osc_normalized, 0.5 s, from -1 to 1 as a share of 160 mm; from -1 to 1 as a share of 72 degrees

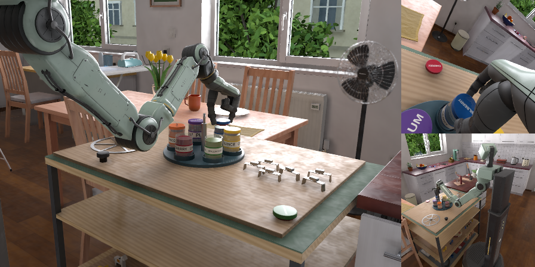R 770 60 120, 0 0 -100, 95 -32 0, 32, tips 19 21 149, 20 90 150, 8 54 75, -14 52 67. Base. Camera -305 -811 457, 71 65 -27, 67 -74 1

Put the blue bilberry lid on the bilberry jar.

[0.002, 0.001, -0.050, 0.000, 0.000, 0.000, 0.39, -0.010, -0.124, 0.018, -0.012, 0.126, 0.021, 0.000, 0.000, 0.000, 0.000, 0.000, 0.000, 0.000, 0.000, 0.000]
